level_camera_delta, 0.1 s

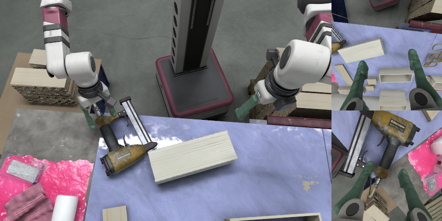R -202 783 302, 8 93 -36, -79 -15 -59, 63. L 247 600 260, 0 100 0, 96 0 28, 100. Camera 885, 1 92 39, 100 -1 0

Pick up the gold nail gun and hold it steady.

R499505495500515496500 L500500500
